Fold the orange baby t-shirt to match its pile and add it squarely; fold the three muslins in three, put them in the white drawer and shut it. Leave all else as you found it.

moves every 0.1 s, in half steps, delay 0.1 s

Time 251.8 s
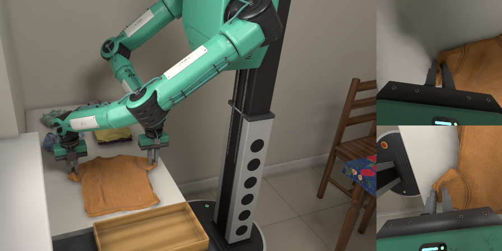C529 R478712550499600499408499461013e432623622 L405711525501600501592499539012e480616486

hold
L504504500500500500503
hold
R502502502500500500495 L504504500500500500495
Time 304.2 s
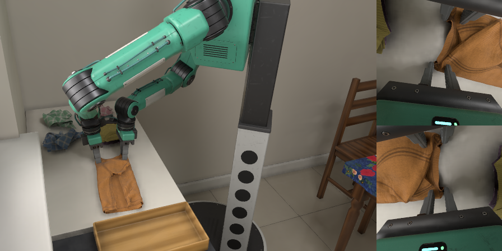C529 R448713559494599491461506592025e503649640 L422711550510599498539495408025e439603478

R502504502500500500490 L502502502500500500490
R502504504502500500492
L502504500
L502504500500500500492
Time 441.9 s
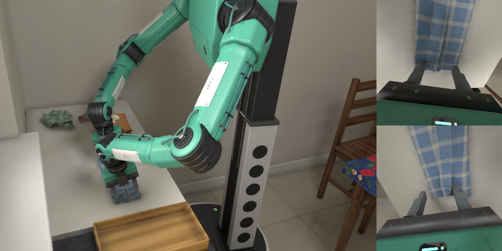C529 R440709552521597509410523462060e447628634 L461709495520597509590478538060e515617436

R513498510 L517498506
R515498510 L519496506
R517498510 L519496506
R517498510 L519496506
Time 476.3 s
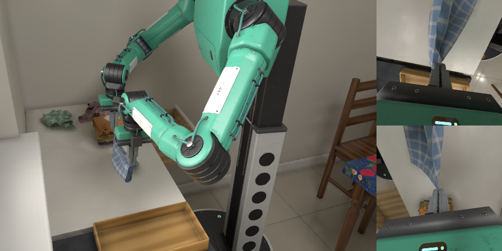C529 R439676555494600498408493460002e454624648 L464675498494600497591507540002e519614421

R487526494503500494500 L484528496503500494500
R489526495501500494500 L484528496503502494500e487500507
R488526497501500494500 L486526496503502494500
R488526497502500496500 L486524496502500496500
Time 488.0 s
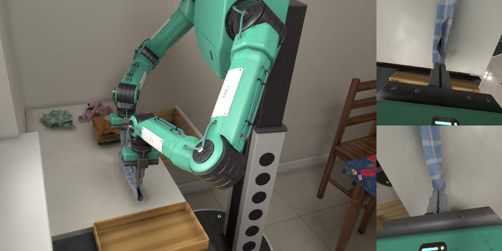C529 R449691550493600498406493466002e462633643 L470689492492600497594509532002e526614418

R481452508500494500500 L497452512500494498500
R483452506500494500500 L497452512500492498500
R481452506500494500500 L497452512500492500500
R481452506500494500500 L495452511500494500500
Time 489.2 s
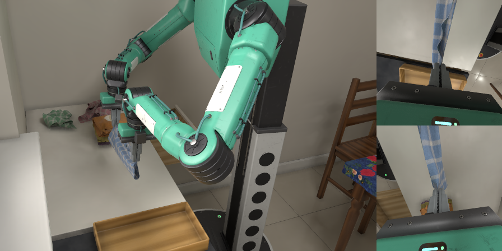C529 R441672552494600498409493459002e454626645 L468671496494600497591507541002e520611419

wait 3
B499500496
B498499488
B496498476
B494497465
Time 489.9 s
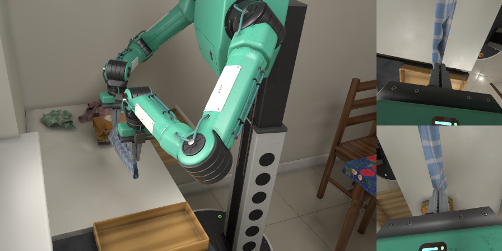C529 R442672554494600498408493460002e456626647 L467671497494600497592507540002e518611419

B492496455
B491495446
B490495438
B489495431
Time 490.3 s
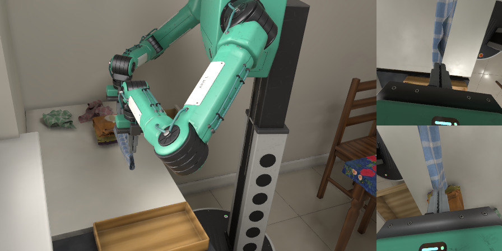C529 R444672570493600499404493472002e470626661 L462671511494600498596507528002e504611427

B488494425
B487493421
B486493418
B486494418
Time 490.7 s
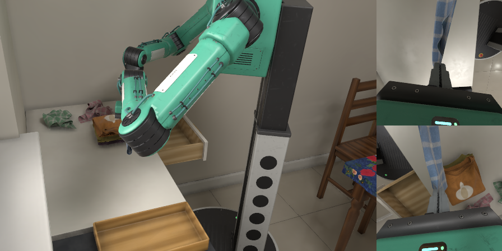C529 R453672597493600500400493493002e497626680 L458671535493600500600507507002e480611445

B487494420
B487494422
B487494425
B489494432
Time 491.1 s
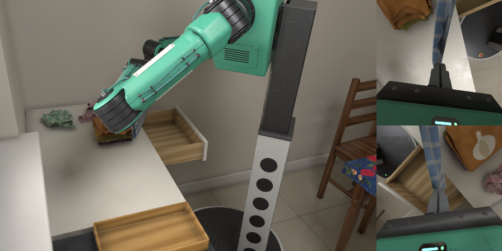C529 R469672625493600501402493517002e532626694 L460671563493600501598507483002e460611470

B490495439
B491496447
B493496456
B495497467
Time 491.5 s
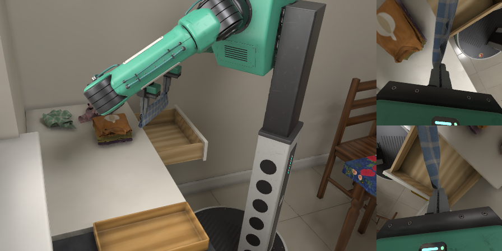C529 R486672643494600502406493534002e560626699 L465671584494600502594507465002e449611492

B496498478
B498499489
hold
hold
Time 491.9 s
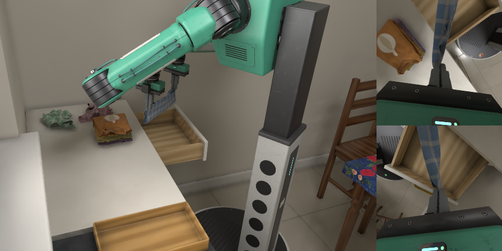C529 R494672649494600503409493541002e572626700 L469671592494600502591507459002e445611501

hold
hold
hold
R489508511500490500500 L509508505500490500500
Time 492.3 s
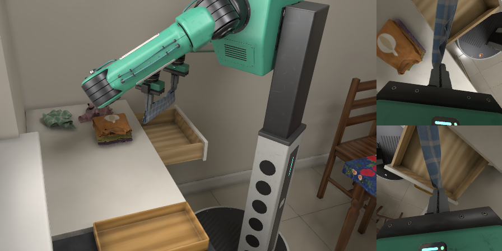C529 R493672648494600503409493541002e572626700 L468671591494600503591507459002e445611501

R471518521500480500500 L515518512500478500500
R463520526500474500500 L518522514500474500500
R465520526500474502500 L518522514500474502500
R466520528500474502500 L518522514500474502500
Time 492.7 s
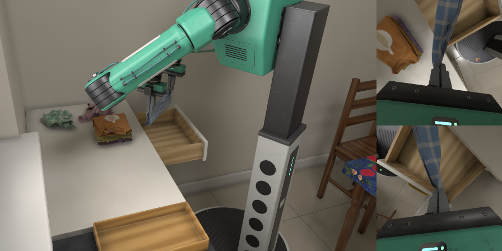C529 R488675652494600502405494530002e569624701 L471674593494600502595506470002e447614503

R467522526500474500500 L518522514500474500500
R465520524500474500500 L518522514500474500500
R463520524500474502500 L518522514500474500500
R463522520500474502500 L516522518500476502500
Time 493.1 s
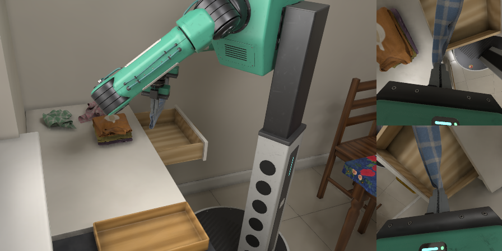C529 R481680658494600501401494511002e565621702 L474679596493600500599507489002e451620507

R462522516500476502500 L512524519500476502500
R460524513500476502500 L510526521500476502500
R458524513500476504500 L510524521500476502500
R458524513500476504500 L509524523500476504500
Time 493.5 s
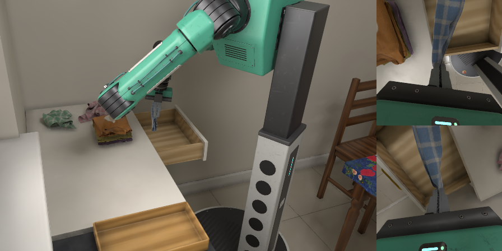C529 R472685662493600499401493493002e560620700 L476685601493600499599508507002e454626512

R458522511500476502500 L509524523502476504500
R460522511500476502500 L512524521502476502500
R460524511502476504500 L512524521500476502500
R460524513502476504500 L509524523500476502500
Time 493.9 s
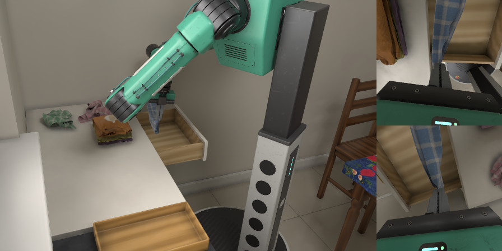C529 R463691664492600497403491476002e554619697 L478690605491600498597509524002e459631517

R460524511500478502500 L508526521500478502500
R471536505498486504500 L501538510500486504500
R482550496497494506500 L492550499497494506500
R489556493499500508500 L491556493497500506500e505506505
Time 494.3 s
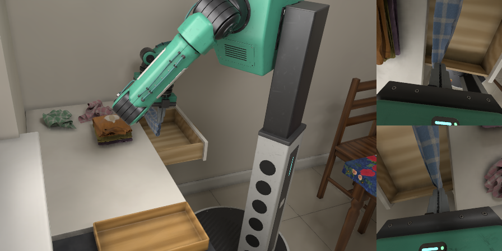C529 R455697667490599495408489462002e547619693 L479697610490599496592511538002e463636521

R489556493499500508500 L491556493499500506500e505504505
R489556495497500506500 L489556493499500506500
R491554493497500506500 L489556493497500506500
R493542495 L493544495497500506500
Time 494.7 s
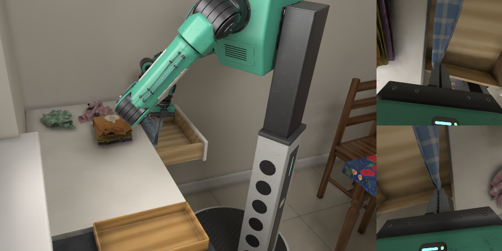C529 R452710666486599493409484462002e546624686 L477709608486599494591515539002e465637522

R498532498500500504500 L498532498
R500526498500500504500 L500526498500500504500
R500526498500500504500 L500526498
R498524498500500504500 L500524498500500504500
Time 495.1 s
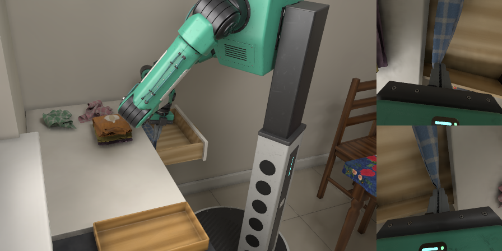C529 R451718665483598493409482462002e545627682 L475717608483598493590519538002e467639523

R502524500498500504500 L502526500
R510524503498500504500 L510526503498500504500
R519524506 L519524508
R525522509500500504500 L525522509
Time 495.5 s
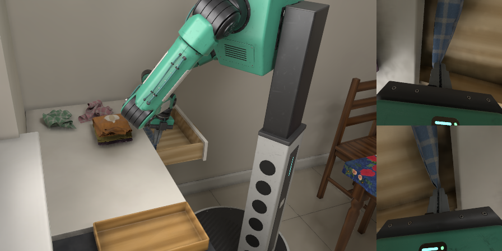C529 R451724665481598492410479462002e545628679 L476723608481598492590521538002e470641525

R527522509 L525522511500500502500
R525524509 L525524509500500504500
R523524509500500502500 L525526509
R525524509498500504500 L525524509500500502500
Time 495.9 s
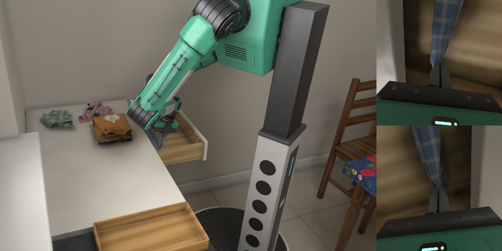C529 R456729667479597491410478462002e549631680 L481729610479597491590523538002e474643529

R525524509 L523522509500500502500
R525520509 L525520509
R523516509 L523518509e512506521
R523514509 L523514509
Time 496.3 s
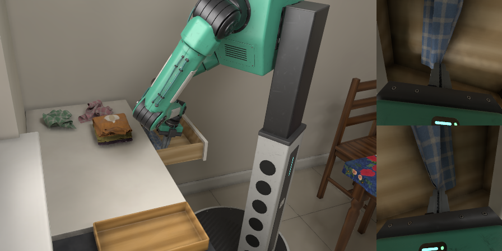C529 R461734669478597490411476463002e553633681 L485734612478597491589524538002e478646533

R523514507 L521514509
R523514509 L523514507
R523514509 L523514507
R521514509 L521514509
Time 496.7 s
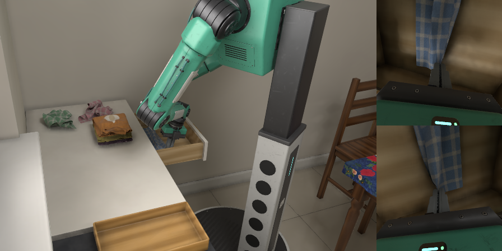C529 R466738671478597490411476462002e556634682 L490737614478597491590524538002e481647536

R519514506 L519514508
R514508504 L513508506
hold
hold
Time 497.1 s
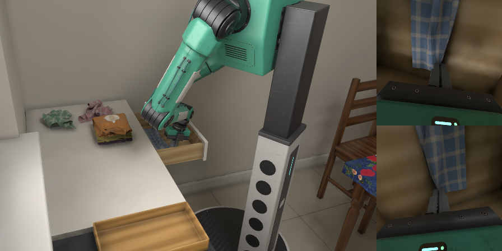C529 R470741673478597490411476462002e559635682 L494740616478597491589524538002e484648538

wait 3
R500498498
R498498498
hold
hold
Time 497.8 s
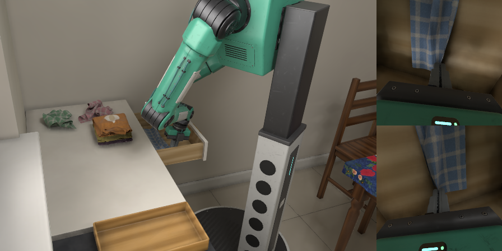C529 R469741673478597490411476462002e558635682 L494740616478597491590524538002e484648538

hold
R504498500502500498516 L502500498500500498516
R504500500 L502502498
R504500498502500496500 L502502498502500496500
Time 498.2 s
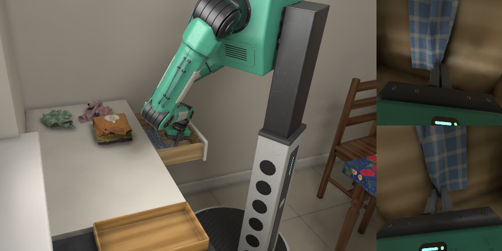C529 R470741673479597491410477462018e558635682 L494740616479597491590523537002e484648538

R506500499502500496500 L504502500502498496500
R510500501503500494500 L510500503503498494500
R517500506503500492500 L515500506503500492500
R519498508505500491500 L519500506505500491500
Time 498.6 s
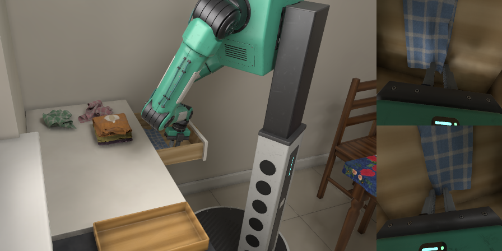C529 R471741673482598493410481462018e558635681 L495741616482598492590519538018e484649538

R519498508505500491500 L519500506505500491500
R519498506503500490500 L519498506503500492500
R520496504503500492503 L517496506503500492500
R512478503503500494500e500488518 L512478503503500494503
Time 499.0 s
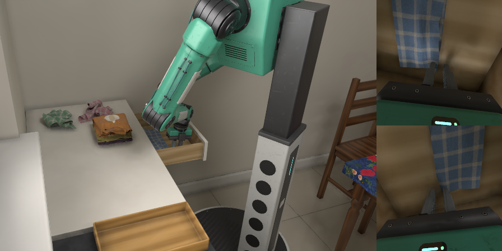C529 R475741675489599495408488462019e558634682 L499741618489599495591513539018e485649537

R504458500502500496500 L502458500502500496505
R500446500502500496500 L498448498502500496500
R502448496500500496505 L498448498502500496503e475488487
R500446498500500496500 L500448498
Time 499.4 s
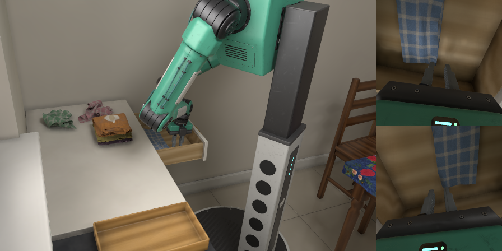C529 R476733675492600497408491461026e559632688 L500733618492600497592509539026e483648535

R498444498 L498446498500500498500
R496434498 L496436498
R495424495502500500504 L493424495500500500504
R493416495 L493416495
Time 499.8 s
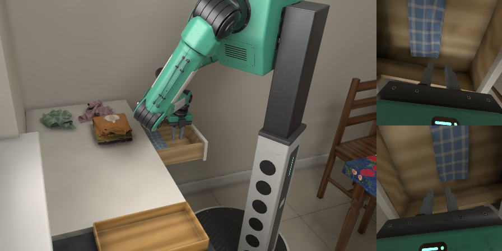C529 R475720675493600497408492461030e561628693 L499720618493600497592507539030e478646532

R495422495 L493422495
R496450498 L496452496e480488502
L500482498e487492505
R502498498 Le496498504
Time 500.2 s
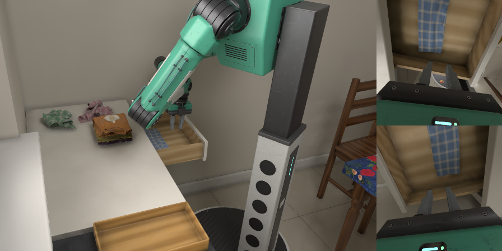C529 R474708674493600498408493461030e562623699 L498707617493600497592507539030e474643530

hold
R504494496500502500500 L500494498
R515478490498508500500 L492472499500500498500
R528462481498516498503 L480446498
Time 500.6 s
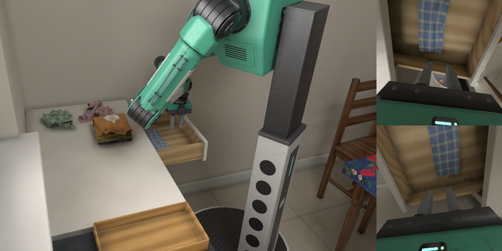C529 R474707674493600498408493462030e562623699 L498707617493600497592507539030e473643530

R535454476500522498500 L474432497500500498500
R535452474500522500500 L476432497500502498500
R535452474500522500500 L478432497500502496500
R535452476500522500500 L476432497
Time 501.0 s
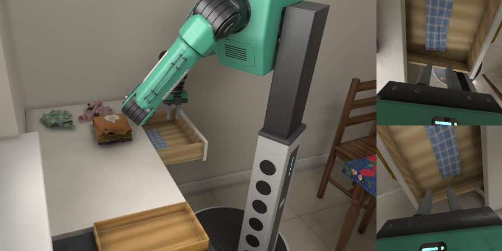C529 R481697669493600498403493477033e568622702 L493693617495600498592505538030e468640529

R533450474500522498500 L476432499500500498500
R537452474498522498500 L472436499502500498500
R544462467498524500500e523498509 L447456502504502498500
R553472458500526502500 L423480503506504501500
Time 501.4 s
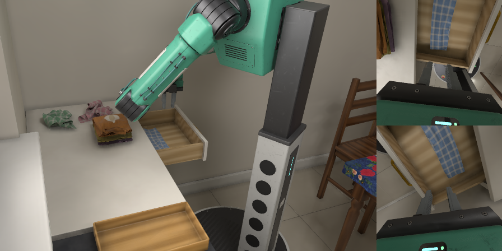C529 R488688664493600499400493493033e573622705 L486679617497600499592503538030e463636529

R556478454502528502500 L411490508508504501500
R558478452500528502500 L409490507508506501500
R558478454500528500500 L409490507508506501500e466466484
R558478454500528500500 L411490508508506501500
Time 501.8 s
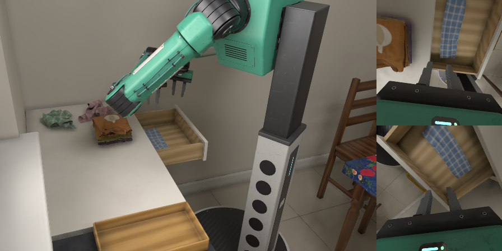C529 R500683655492600501401492513033e581624705 L467677619497600504594502535030e457630525

R558476454500528502500 L409490507508504501500
R558476454500528502500 L411490508508504501500
R558478454500528500500 L411490508508506503500
R553480458500528500500 L417490506508506501500
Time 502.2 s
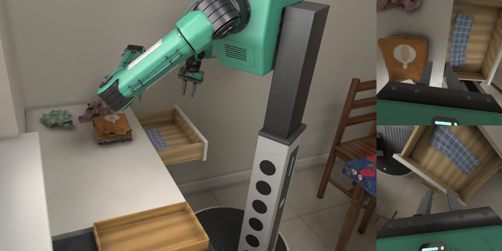C529 R512678645491600503406490533033e587627702 L448675621497599510595500531030e451624522

R535486474500518500500 L447492504
R513494489 L482496500
R502498498500500500500 L500498500502500502500
hold
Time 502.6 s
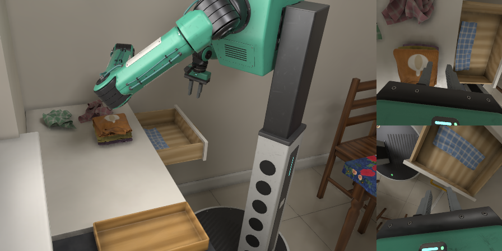C529 R517676640491600504410490543033e590630700 L439674621497599513596499529030e449621521

hold
R502500498
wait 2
R502502498
hold
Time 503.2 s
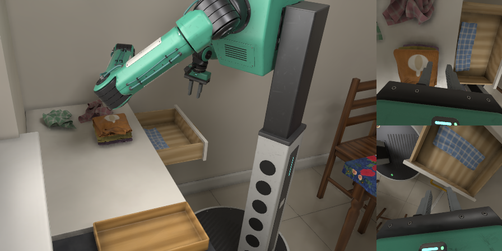C529 R517676640491600504410490543033e590630700 L439674621496599513596500529030e449621521

hold
hold
B503502502
B513509508
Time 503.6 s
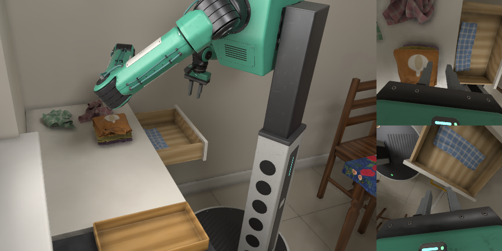C529 R517676640491600504410490543033e590630700 L439674621496599513596500529030e449621521

B527519515
B538527521
B543530524
B541529524
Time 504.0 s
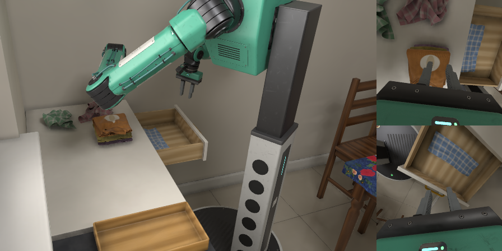C529 R504676638490599503409490539033e573631700 L426674616495599513594500533030e439621516

B534525521
B522516514
R514496500 B509506506
hold
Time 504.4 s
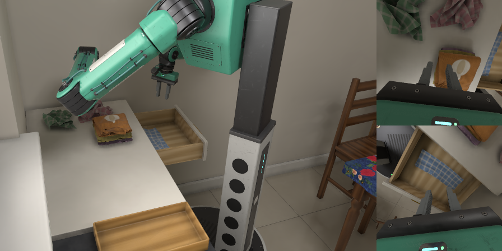C529 R480677632491600503406491534033e548631699 L403675606496599513592499538030e425621507

hold
hold
hold
hold
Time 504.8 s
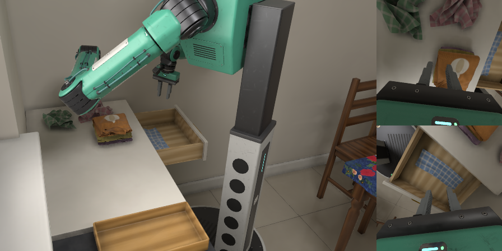C529 R482676633490599503406490534033e548630699 L406674606495599513592500538030e425621507

hold
hold
hold
hold
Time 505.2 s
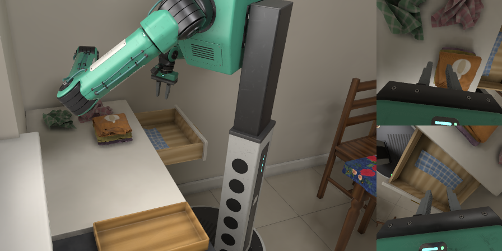C529 R481676633491600503406490534033e548630699 L404674606495599513592500538030e424621507

L489506511498514500500
L477514522496530500500
L473518527496536502500
L477518527496536502500
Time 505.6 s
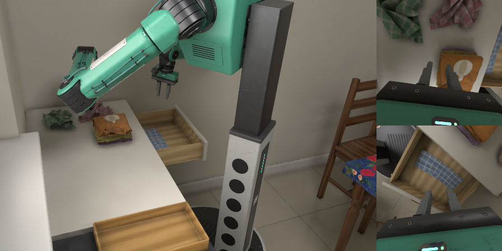C529 R481676633491600503406490534033e548630699 L402676608496599512596500529030e423620510

L475516525494536501500
L477516525494538501500
L475518525496536502500
L473518527496536502500
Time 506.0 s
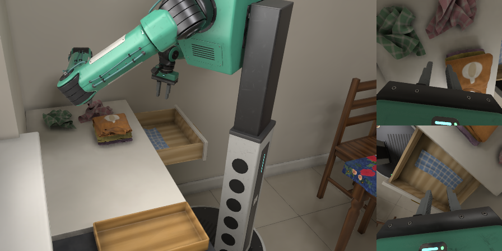C529 R481676633491600503406490534033e548630699 L396680614499600508600501502030e421618519

L473516525494536501500
L475516525494536501500
L475518525496536500500
L475516527496536500500
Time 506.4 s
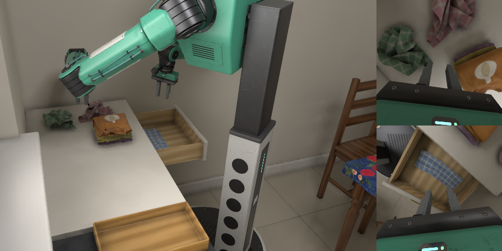C529 R481676633491600503406490534033e548630699 L391684620500600504597501476030e419616529

L473516525496536502500
L475520525496534502500
L483534522498522502500
L493548521
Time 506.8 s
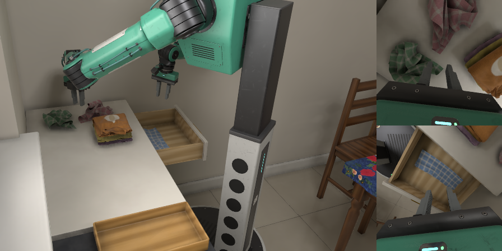C529 R481676633491600503406490534033e548630699 L385688625501600501588500452030e420613540

L498556520
L498552520
L501532512
hold
